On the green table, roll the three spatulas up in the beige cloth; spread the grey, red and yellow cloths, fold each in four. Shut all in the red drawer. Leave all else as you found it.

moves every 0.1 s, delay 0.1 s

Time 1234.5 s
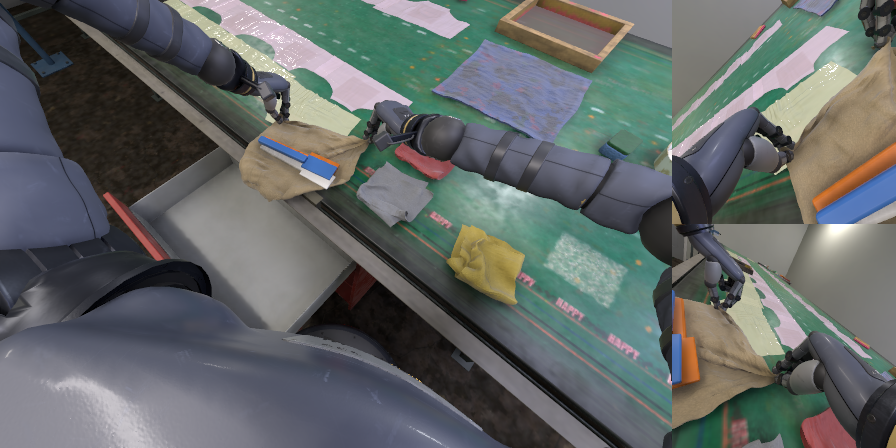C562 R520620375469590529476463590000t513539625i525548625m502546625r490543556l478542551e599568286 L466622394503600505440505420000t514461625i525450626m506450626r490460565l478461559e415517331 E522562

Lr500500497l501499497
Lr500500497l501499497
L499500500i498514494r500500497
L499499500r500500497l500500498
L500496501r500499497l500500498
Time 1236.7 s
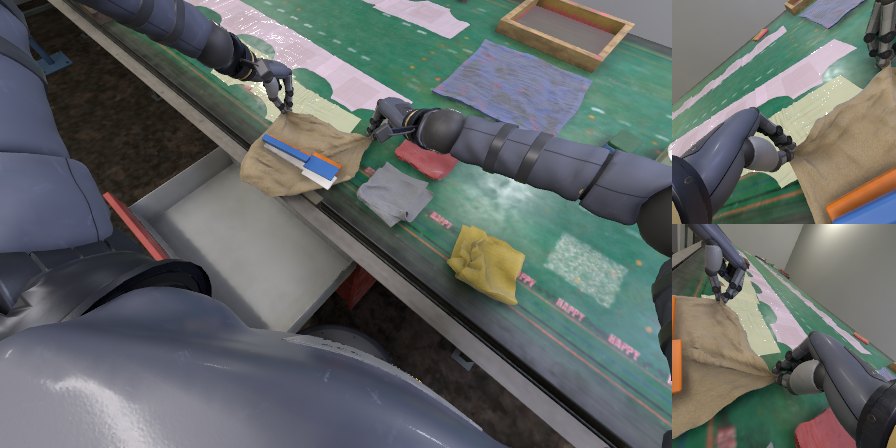C562 R522621378471592527478466592000t513539625i525548625m502546625r490543556l478542551e597566288 L468618398510599499440505420000t515461625i525452625m508450626r490457556l478458551e419516332 E522562

R501500500500501500500
hold
hold
hold
hold
Rt503517493i497493497m503494496r500500501
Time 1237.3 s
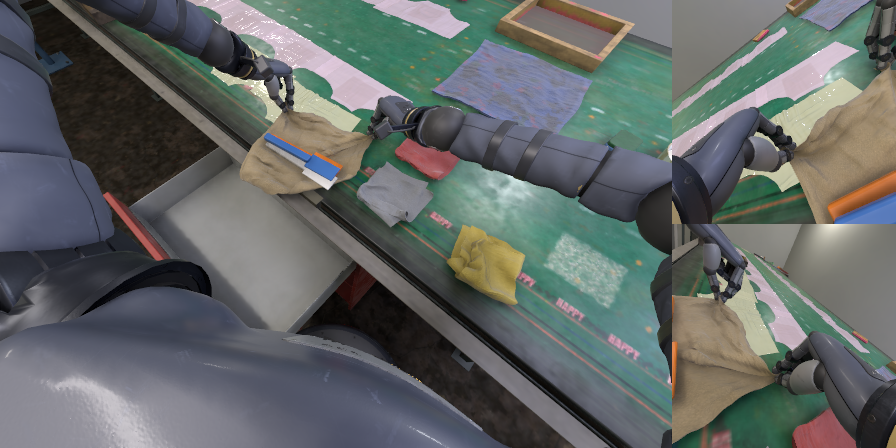C562 R522621379471592527479467592000t513539625i525548625m503546625r490543556l478542551e597566288 L469618399512599498440505420000t515461625i525452625m508450626r490457556l478458551e420516333 E522562

Rt502505497i499504500m503505499r500499502l500499501
Rt501490499i500516501m502517501r500499505l501498506
Rt501486500i500519501m501520501r500498505l501498505
Rt501484501i500519499m501518501l500499503
R500500500t500492500i500510499m500509500r500500502l500500502
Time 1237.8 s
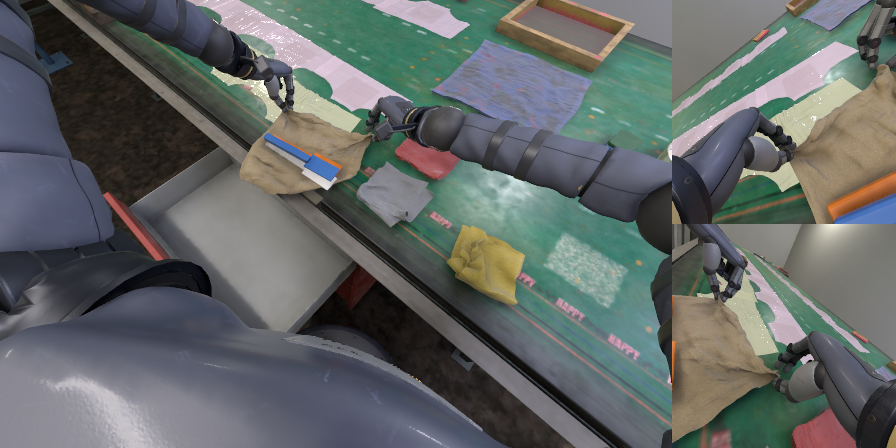C562 R522621379471592527479467592018t515530624i524563626m506564625r490541561l479539556e597566288 L469618399512599498440505420000t515461625i525452625m508450626r490457556l478458551e420516333 E522562

Rt500494500m500503500r500500502
Rt500494500r500500502
R499500500t500491501i500502500m500502500r500500502l500500502
R496493498498502500500t500481500i500511500m500511500r500500502 L500500500498500498500
R492486495495506501500t500473499i500516500m500516500 L500500501497501497500
R486478493493509502500t500482499m500513500r500499501l501500501 L499500501496502496500
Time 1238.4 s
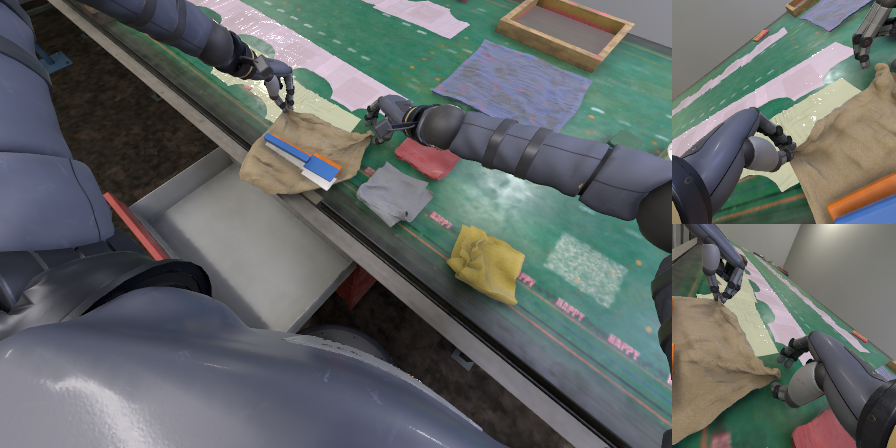C562 R521619379472593525482469593046t515515624i524576625m506576626r490541565l478539559e596564289 L469618399513599496440505420000t515461625i525452625m508450626r490457556l478458551e419517333 E522562

R482475492492511503500t500496500r500499501 L498500500494502494500
R479480491493513502500t500504501e487489509 L498499500494501494500
R478488491494514502500e483493510 L498500500495501496500
R476495490494514502500 L499500500496502497500
R474498490495514502500 L500500500496502496500
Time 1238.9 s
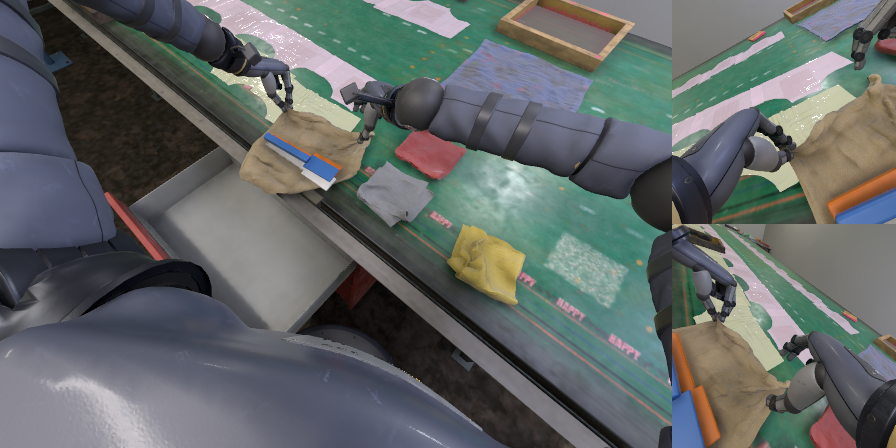C562 R512610374472594520503480598064t515506624i524586625m506586626r490540566l479539560e590559293 L468618399521597487438503421000t515461625i525452625m508450626r490457556l478458551e420519334 E522562

R472500490495514502500 L499500501496501496500
R470501490495514501500e468509510 L499500500497501497500
R469501491496514501500e464514509 L500500500497501498500
R467501490497515502500e461512508 L500500500497501498500
R466501490497516502500 L500500500497501498500
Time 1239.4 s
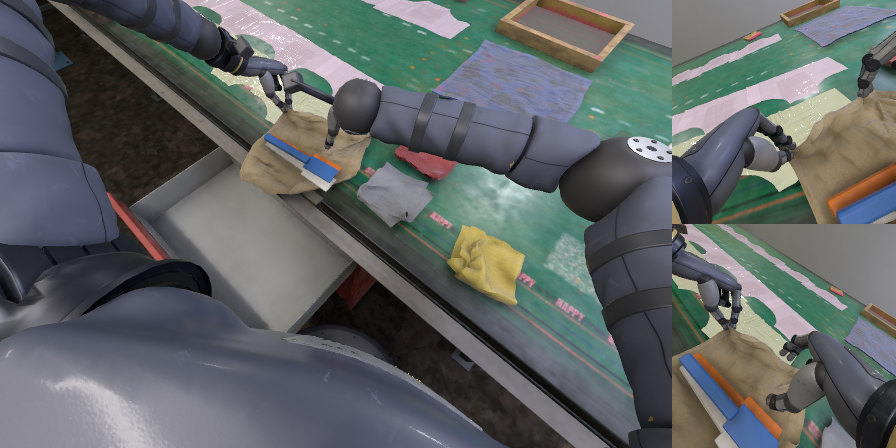C562 R496610369474595518530490595064t515507624i524586625m506586626r490540566l479539560e574564299 L468618399526594480436501423000t515461625i525452625m508450626r490457556l478458551e420522335 E522562

R465501490497515502500 L499500500498501498500
R469502491498513501500 L499500500498501499500
R477502494499510500500
R488501497500505500500
hold
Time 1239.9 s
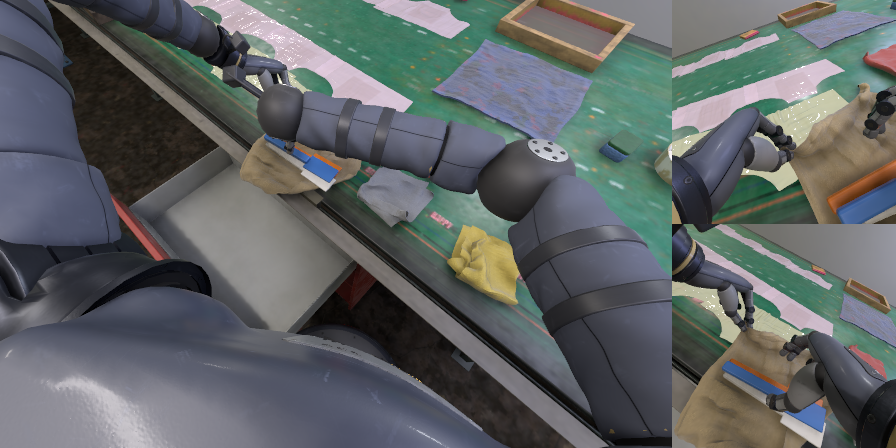C562 R479611364477595521554495584064t515507624i524586625m506586626r490540566l479539560e551567301 L468618399528593475435499424000t515461625i525452625m508450626r490457556l478458551e421523336 E522562

R501500499500500500500
hold
hold
R498503497501501503500
R496507495503502505500
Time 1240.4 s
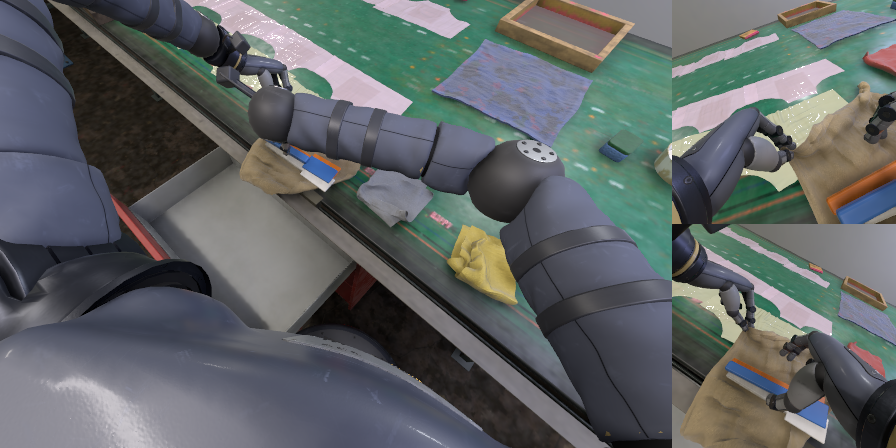C562 R479611364477595521555495583064t515507624i524586625m506586626r490540566l479539560e551567301 L468618399528593475435499424000t515461625i525452625m508450626r490457556l478458551e421523336 E522562

R496510494504502506500
R496513493503502505500
R497515496502502503500
R498516498e498517495
R499513499e498516495
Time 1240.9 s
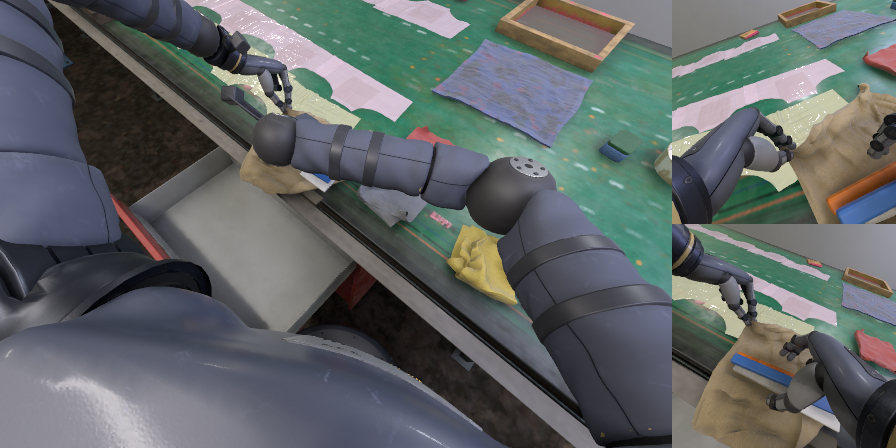C562 R476617361470591527558495581064t515507624i524586625m506586626r490540566l479539560e552573300 L468618399528593475435499424000t515461625i525452625m508450626r490457556l478458551e421523336 E522562

R500510499
R500506499
hold
hold
hold
